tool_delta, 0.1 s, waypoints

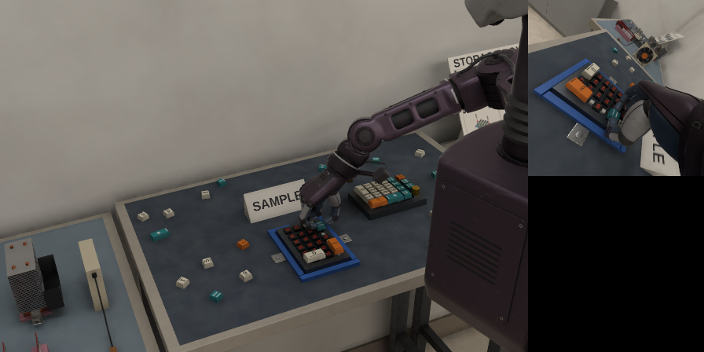R 75 733 1001, -3 100 -1, -93 -3 -37, 6, tips 15 25 90, 15 51 92, 5 37 57, -8 35 51, -18 34 46. Base. Camera 758, -2 52 85, 100 4 0

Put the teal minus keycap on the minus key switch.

R500500500500500501504t500497500i500503500m500500502r500499501l500500500 B500500500
